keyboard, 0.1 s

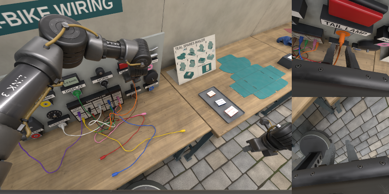R 489 643 195, -1 100 10, 99 0 10, 28. L -81 520 552, -22 80 55, 88 -8 47, 28. Base. Head 0 52. Camera 1596, 0 78 62, 100 0 0

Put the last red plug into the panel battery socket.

L> d10 r2 s24
